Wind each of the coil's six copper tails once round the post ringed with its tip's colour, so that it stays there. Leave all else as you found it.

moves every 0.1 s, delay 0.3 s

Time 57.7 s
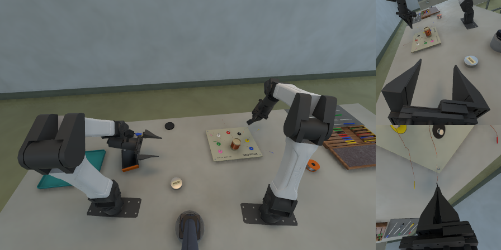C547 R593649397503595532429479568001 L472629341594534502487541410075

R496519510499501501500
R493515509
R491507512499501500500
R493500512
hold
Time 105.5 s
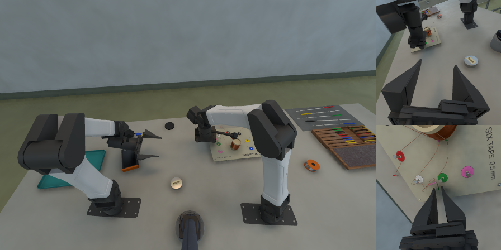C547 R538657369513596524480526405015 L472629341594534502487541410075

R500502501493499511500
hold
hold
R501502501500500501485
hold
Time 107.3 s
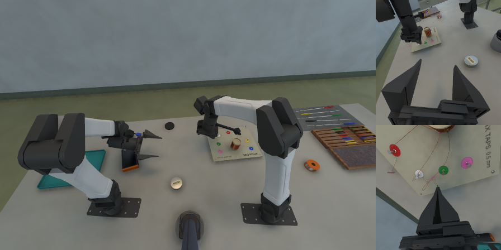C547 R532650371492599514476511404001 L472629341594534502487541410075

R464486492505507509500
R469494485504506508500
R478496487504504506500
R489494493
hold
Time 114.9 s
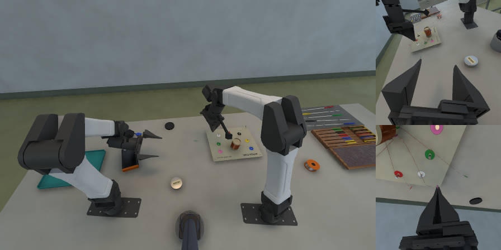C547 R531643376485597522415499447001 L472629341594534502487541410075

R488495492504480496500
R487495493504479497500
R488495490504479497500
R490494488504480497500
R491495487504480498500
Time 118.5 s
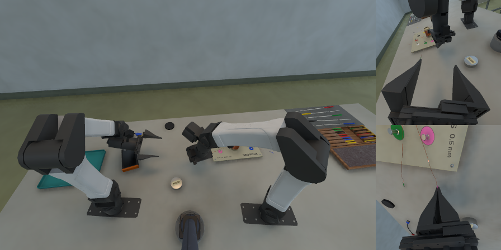C547 R521657345483597517526521406001 L472629341594534502487541410075

R495497500501500502500
R498495501500499499500
R502492504499499495500
R505491506499499491500
R508493508498499488500
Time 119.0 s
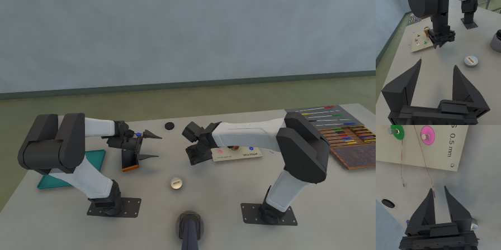C547 R521656345483597517526521406028 L472629341594534502487541410075

R514496510497499484500
R518498511497498481500
R522501514497498480500
R523505514496498481500
R519510511497499486500
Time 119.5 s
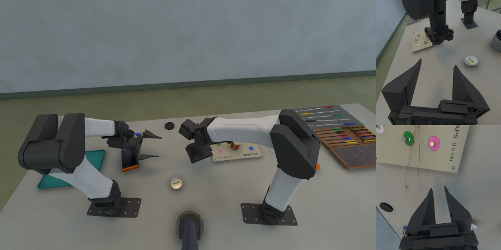C547 R525653347497599514530514406028 L472629341594534502487541410075

R513514507498499491500
R507513504
R504512502
R504510501
hold
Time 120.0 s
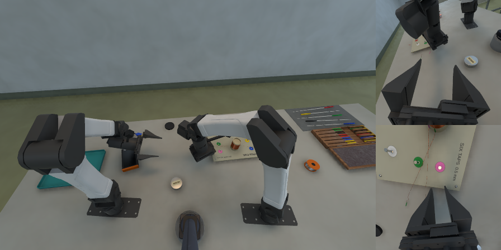C547 R533656351521597509533502406028 L472629341594534502487541410075

hold
hold
hold
hold
hold
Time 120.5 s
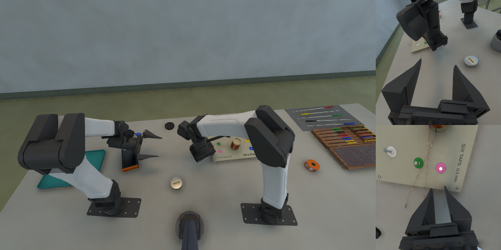C547 R533657352521597509534502406028 L472629341594534502487541410075

hold
hold
hold
hold
hold
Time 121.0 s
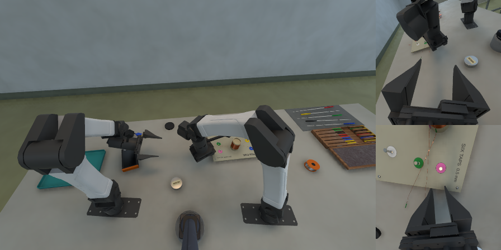C547 R533657352521597509534502406028 L472629341594534502487541410075

hold
hold
hold
hold
hold
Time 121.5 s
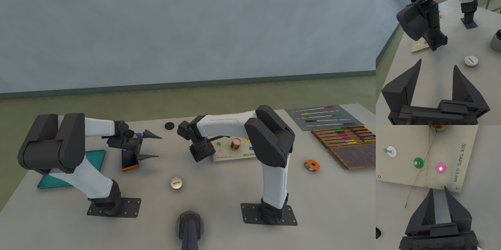C547 R533657352521597509534502406028 L472629341594534502487541410075

hold
hold
hold
hold
R502496501500501501500
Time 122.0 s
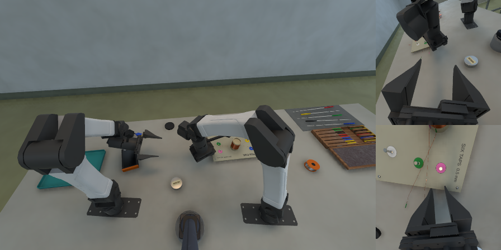C547 R533657352521597509534502406028 L472629341594534502487541410075

R499483502501503504500
R497476506502506508500
R492472512505508512500
R491476516506510514500
R491482517505512514500
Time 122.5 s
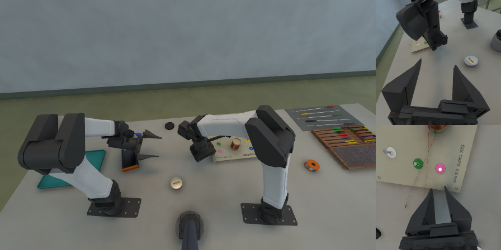C547 R534656351521597508533501405028 L472629341594534502487541410075

R493490516503513514500
R494495516503512513500
R495495512503508510500
hold
R497494504
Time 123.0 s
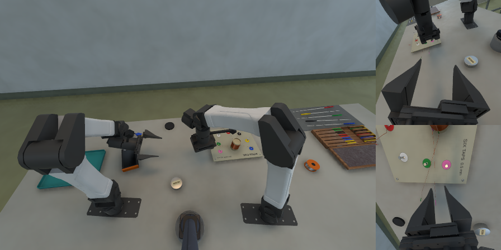C547 R532650356506599510517509402028 L472629341594534502487541410075

hold
R497495502501502501500
R497500502498503495500
R497505502494504489500
R496511502492505484500
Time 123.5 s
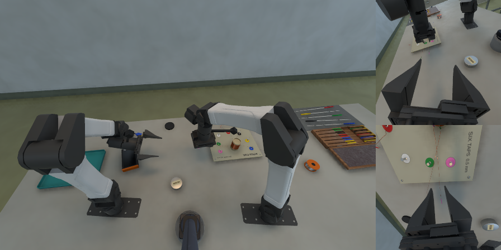C547 R531650359500599511510511401028 L472629341594534502487541410075

R496514500492505484500
R496515500495505488500
R496516502498504492500
R498516501499502496500
R501515499498500497500
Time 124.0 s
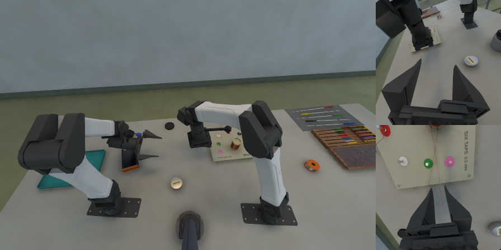C547 R530653359518598501505500400028 L472629341594534502487541410075

R502513498499500498500
R502512498
R502510498
R502508498
hold
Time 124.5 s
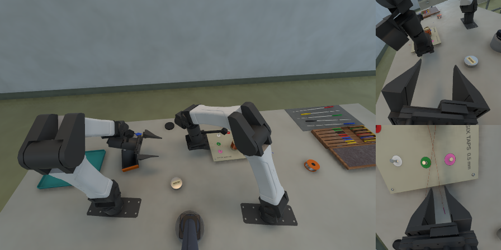C547 R529658359523597499502499400028 L472629341594534502487541410075

hold
R502505498499500499472
hold
R501505498
hold
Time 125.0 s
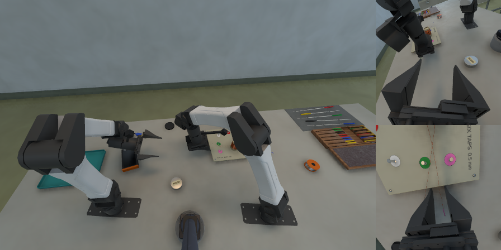C547 R529659359523597499502498400028 L472629341594534502487541410075

hold
hold
R501503499
R500496500500500500500
R499489499501500501500
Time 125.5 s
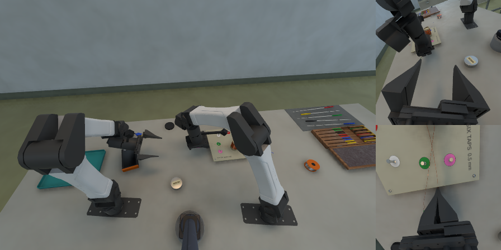C547 R529659359523597499502498400000 L472629341594534502487541410075

R499488496501499502500
R499489492
R501491487502498502500
R501494484502498502500
R502496482501497502500
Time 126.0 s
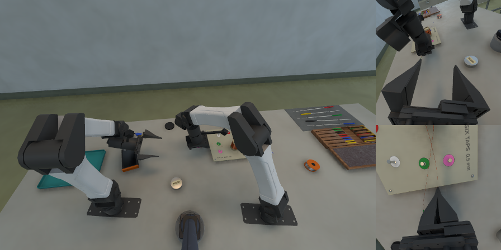C547 R529658358522597499502498400000 L472629341594534502487541410075

R503498482500497502500
R504498481500497502500
R505498482500497503500
R507498481499495507500
R510499481498493511500
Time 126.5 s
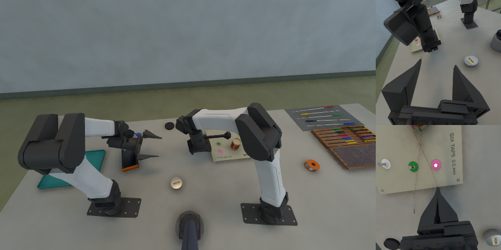C547 R531657351521598500507498400000 L472629341594534502487541410075

R514499482497492513500
R514500485497492513500
R510500490497495509500
hold
hold
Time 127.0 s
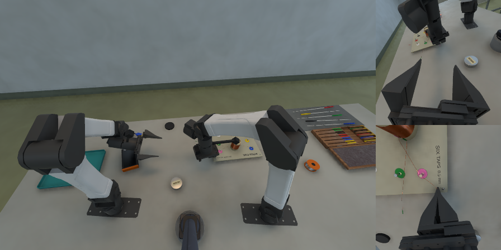C547 R537657344510599499516497401000 L472629341594534502487541410075

R500500496
hold
hold
hold
hold
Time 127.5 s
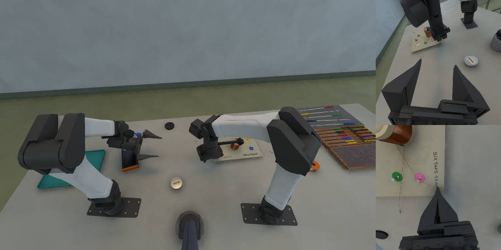C547 R538657342506600498519497402000 L472629341594534502487541410075

hold
hold
hold
hold
hold
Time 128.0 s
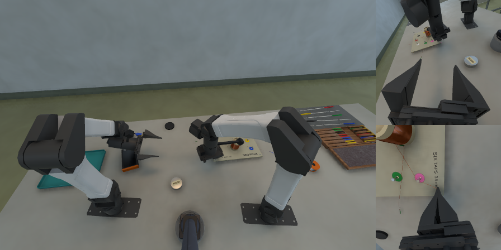C547 R538657342506600498519497402000 L472629341594534502487541410075

hold
R505500496499498504500
R512501495498497507500
R519500496497496509500
R523499500496495509500
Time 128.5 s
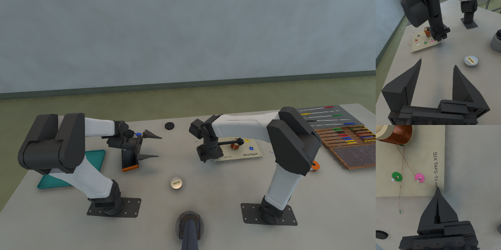C547 R539657342506600498519497402000 L472629341594534502487541410075

R523498506496495508500
R521498511497496506500
R518499515
R516498518499498500500
R510497521498499497500
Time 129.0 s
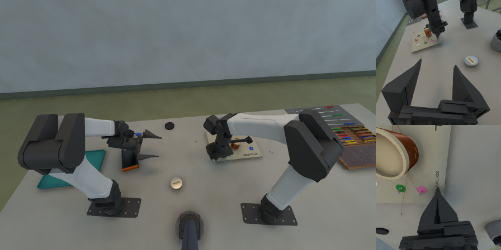C547 R548657345493600493527495404000 L472629341594534502487541410075

R506498521496500495500
R502499520494500496500
R498498520492499497500
R493498519490499498500
R489498518489498498500
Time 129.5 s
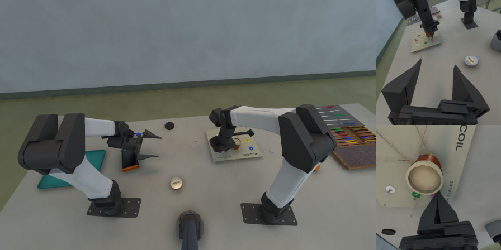C547 R551656353494599490528492404000 L472629341594534502487541410075

R486499517490498497500
R482500517493497495500
R478502517498496494500
R475502513501496493500
R475502510506496493500
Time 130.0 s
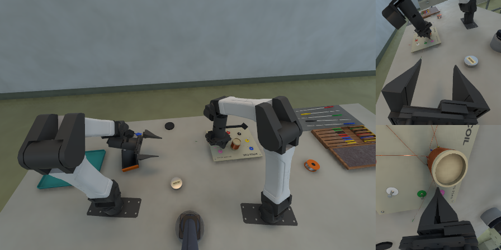C547 R547655356502595467529468410000 L472629341594534502487541410075

R474503507510496495500
R475505503513496497500
R476507498515496499500
R483506492517497502500
R488504490519498506500
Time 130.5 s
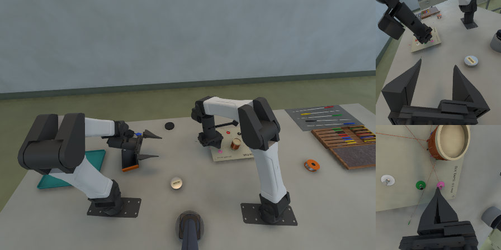C547 R540654355518593469528465411000 L472629341594534502487541410075

R493501490517499510500
R496502488512499512500
R501502488508499511500
R506501489506499508500
R505500492504499506500
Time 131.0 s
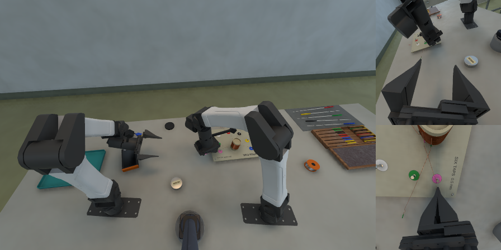C547 R538656350517598490532485406000 L472629341594534502487541410075

hold
hold
hold
hold
R500499497
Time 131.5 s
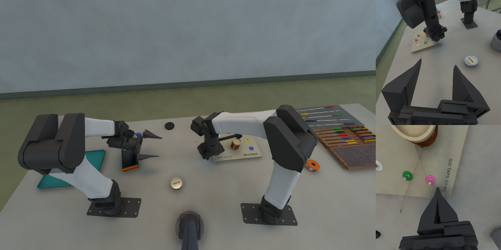C547 R540657347508600497533495406000 L472629341594534502487541410075

hold
hold
R500499498
hold
hold
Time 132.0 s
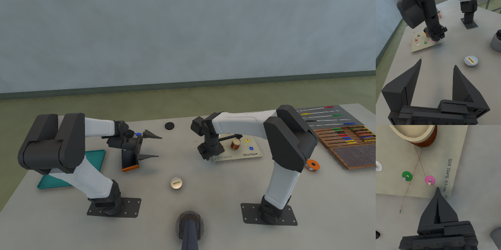C547 R540657347508600497533495406000 L472629341594534502487541410075

hold
hold
hold
hold
R499499498500500501528
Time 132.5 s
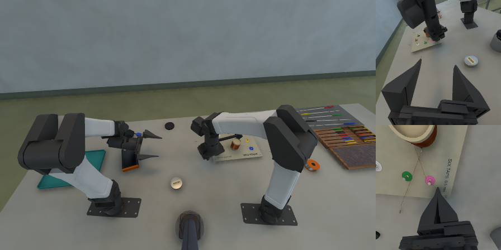C547 R540657347508600497533495406000 L472629341594534502487541410075

hold
hold
hold
R498497498
R494493498
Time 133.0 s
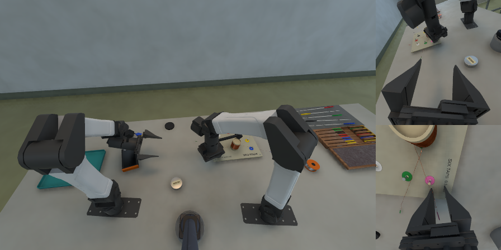C547 R540657347508600497533495406028 L472629341594534502487541410075

R491489497501501501500
R489484497
R490480499
R493475503501503501500
R494473511501510499500
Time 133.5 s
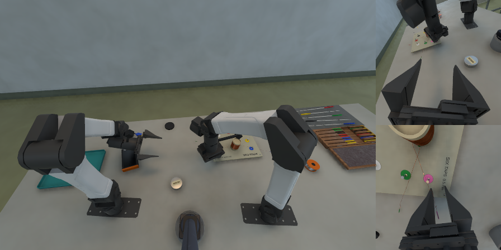C547 R539655346509600496533494406028 L472629341594534502487541410075

R492477521501520496500
R491488530501529492500
R492500534500534490500
R493509534501535489500
R494516532502534489500
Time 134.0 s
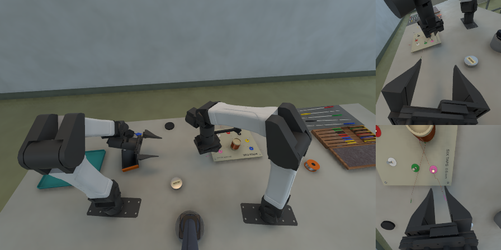C547 R536645350510599496517495402028 L472629341594534502487541410075

R495522526503530490500
R496524519503523492500
R498523510502515495500
R501520503500507497500
R502517500
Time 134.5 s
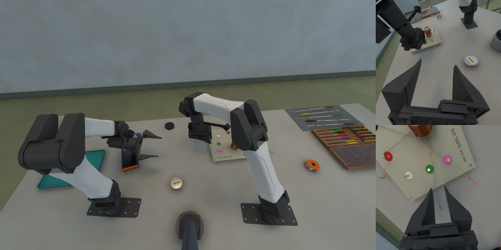C547 R531651364522597491465499406028 L472629341594534502487541410075

R502515499499501498500
R503513498
R504511499
hold
hold
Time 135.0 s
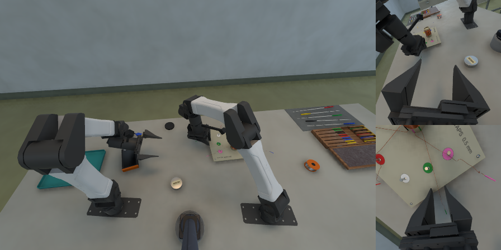C547 R531657366523597490458501409028 L472629341594534502487541410075

hold
hold
R503503500501501505500
R503497501502500512500
R504497500502500513500
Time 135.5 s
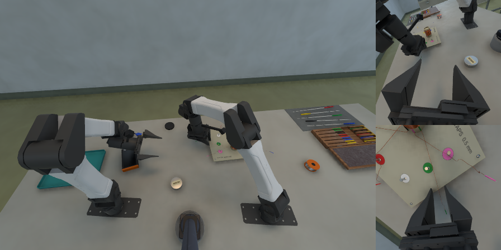C547 R531657366523597490458501409028 L472629341594534502487541410075

R504500500502501508500
R503504499501501503500
R504508497499500500500
R504509497
hold
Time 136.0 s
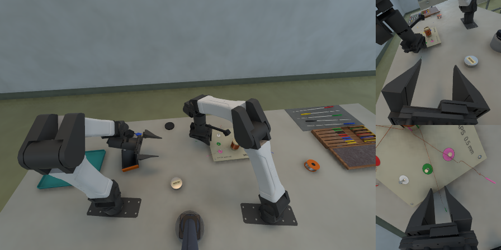C547 R531657366510599493457498410028 L472629341594534502487541410075

hold
R504509496498500499472
hold
hold
hold
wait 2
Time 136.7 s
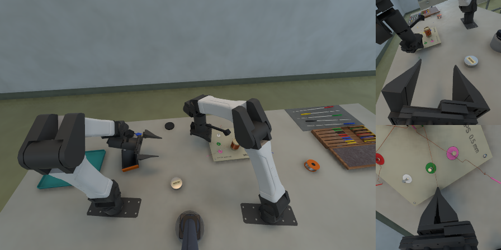C547 R531657367511599495457501409000 L472629341594534502487541410075

R502507495496500501500
R500503501
R500500507497500503500
R501497513499500505500
R503496517502500507500
R506497517504500510500
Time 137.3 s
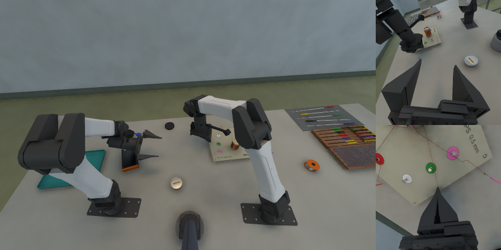C547 R532657367511599495458500409000 L472629341594534502487541410075

R508497517505500512500
R510495515506500513500
R509494513506500510500
hold
hold
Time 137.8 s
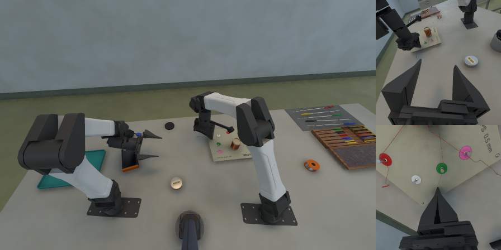C547 R535657373499600495457496410000 L472629341594534502487541410075

hold
R499496506
hold
hold
hold
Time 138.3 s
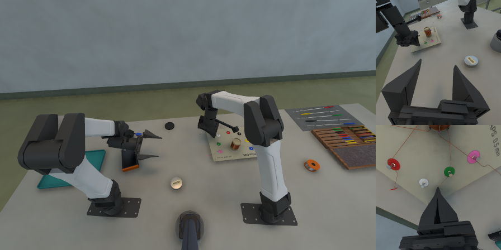C547 R537656374494600497456495410000 L472629341594534502487541410075

hold
hold
hold
hold
hold
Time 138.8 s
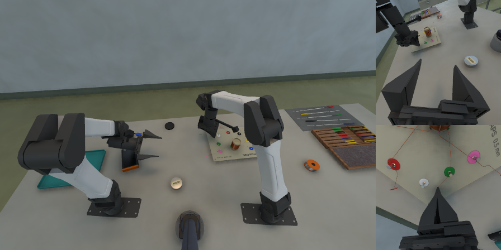C547 R537656374494600497457495410000 L472629341594534502487541410075

hold
hold
hold
hold
hold
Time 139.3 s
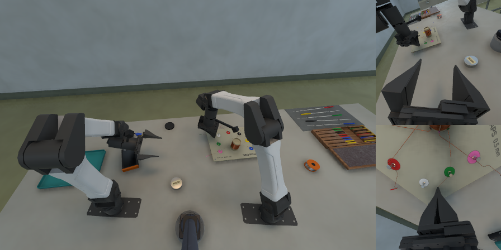C547 R537656374494600497457495410000 L472629341594534502487541410075

hold
hold
hold
R504496507504500505500
R511496509504500508500
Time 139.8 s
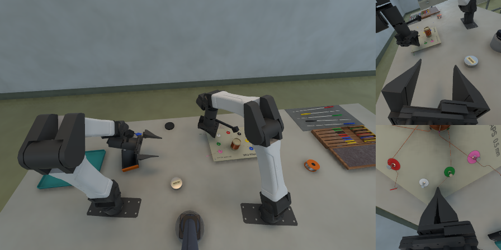C547 R537656374494600497457495410000 L472629341594534502487541410075

R518495507505501510500
R520495504506500510500
R520495499507500509500
R519495494506500507500
R517495489
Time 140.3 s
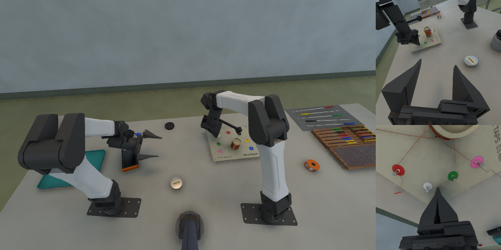C547 R541657375488599498456493411000 L472629341594534502487541410075

R513495485503501501500
R509496482503501498500
R506496480503501496500
R503497479505501495500
R497498480508500496500
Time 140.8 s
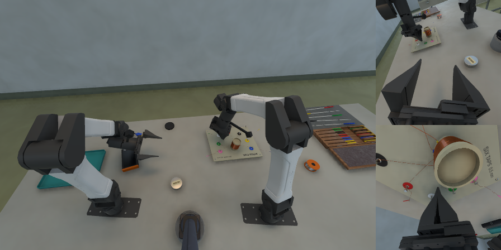C547 R549656370479598503456494411000 L472629341594534502487541410075

R493499481512500497500
R490500484514501498500
R486501489514501497500
R483503493513501493500
R482502496510501490500
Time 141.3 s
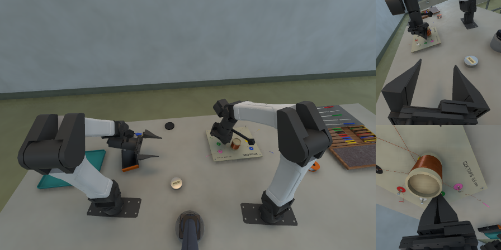C547 R548656362484598513455504411000 L472629341594534502487541410075

R483500500507501489500
R484501504503502489500
R484502508499502489500
R486501511495501491500
R489500514490501494500
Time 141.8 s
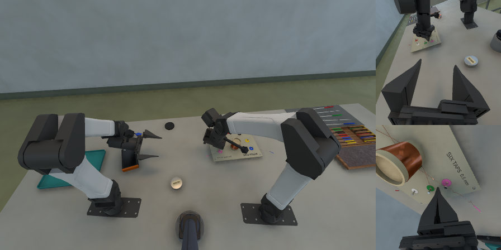C547 R541656359497595531457526414000 L472629341594534502487541410075

R492500516486501498500
R495501518484501502500
R500501518486501505500
R504501517488500507500
R507502514491500507500
